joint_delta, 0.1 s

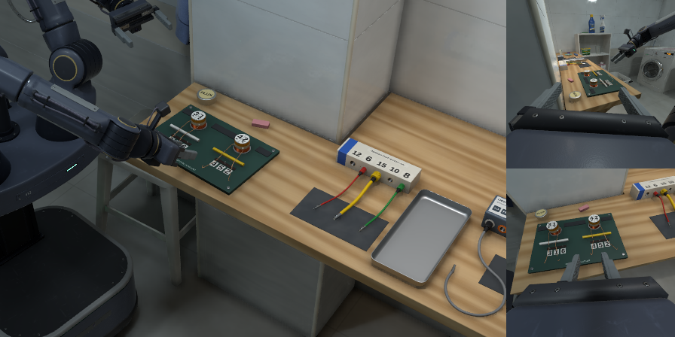R joints -32 45 -13 78 49 52 86, 521 144 951, 3 79 -62, 100 -4 0, 40. L joints 22 -38 -77 131 42 84 40, 150 384 995, 97 -23 -7, -23 -97 -12, 110. Torso joints 399. Camera 1504 -781 2099, -48 57 -67, 75 66 3

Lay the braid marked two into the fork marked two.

done
